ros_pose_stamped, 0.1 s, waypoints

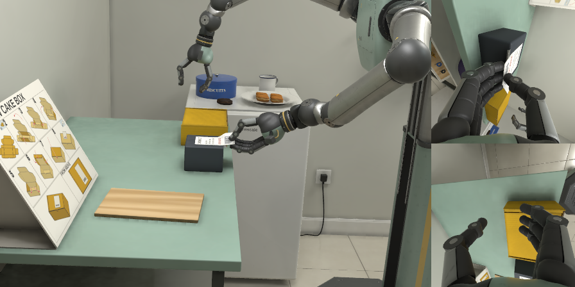R 694 -153 155, 24 0 -97, -97 0 -24, 59, tips 0 -39 145, 23 38 146, 0 38 146, -23 37 146. L 540 276 83, 87 -20 -45, 46 2 89, 0, tips 0 10 145, 23 -6 146, 0 -6 147, -23 -6 147. Base. Camera 588 1846 559, 1 -95 -30, -100 -2 4
right_pose: {position: {x: 0.6945, y: -0.1526, z: 0.1554}, orientation: {x: -0.701, y: 0.702, z: -0.086, w: 0.088}}
right_gripper: {position: 0.0587}
right_thumb: {thumb_x: 0.0000, thumb_y: -0.0388, thumb_z: 0.1451}
right_index: {index_x: 0.0230, index_y: 0.0376, index_z: 0.1462}
right_middle: {middle_x: 0.0000, middle_y: 0.0376, middle_z: 0.1464}
right_ring: {ring_x: -0.0230, ring_y: 0.0372, ring_z: 0.1464}
left_pose: {position: {x: 0.5404, y: 0.2756, z: 0.0828}, orientation: {x: 0.632, y: 0.569, z: 0.305, w: 0.429}}
left_gripper: {position: 0.0000}
left_thumb: {thumb_x: 0.0000, thumb_y: 0.0098, thumb_z: 0.1453}
left_index: {index_x: 0.0230, index_y: -0.0060, index_z: 0.1463}
left_middle: {middle_x: 0.0000, middle_y: -0.0063, middle_z: 0.1469}
left_ring: {ring_x: -0.0230, ring_y: -0.0060, ring_z: 0.1471}
base: {forward: 0.0000, left: 0.0000, turn_left: 0.000}

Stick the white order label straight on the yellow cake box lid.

right_pose: {position: {x: 0.6948, y: -0.1524, z: 0.1554}, orientation: {x: -0.702, y: 0.701, z: -0.085, w: 0.091}}
right_gripper: {position: 0.0596}
right_thumb: {thumb_x: 0.0000, thumb_y: -0.0386, thumb_z: 0.1450}
right_index: {index_x: 0.0230, index_y: 0.0372, index_z: 0.1462}
right_middle: {middle_x: 0.0000, middle_y: 0.0373, middle_z: 0.1464}
right_ring: {ring_x: -0.0230, ring_y: 0.0368, ring_z: 0.1464}
left_pose: {position: {x: 0.5409, y: 0.2757, z: 0.0825}, orientation: {x: 0.637, y: 0.567, z: 0.303, w: 0.427}}
left_thumb: {thumb_x: 0.0000, thumb_y: 0.0018, thumb_z: 0.1403}
left_index: {index_x: 0.0230, index_y: -0.0040, index_z: 0.1443}
left_middle: {middle_x: 0.0000, middle_y: -0.0023, middle_z: 0.1439}
left_ring: {ring_x: -0.0230, ring_y: -0.0010, ring_z: 0.1441}
base: {forward: 0.0001, left: 0.0005, turn_left: 0.000}
